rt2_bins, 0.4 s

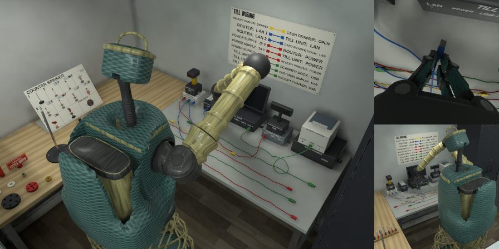R 737 -8 63, 1 0 -100, -25 -97 0, 13. Base. Camera -584 -715 1314, 62 44 -65, 56 -83 -3

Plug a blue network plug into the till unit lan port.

0 145 132 114 129 128 155 239 128 128 128
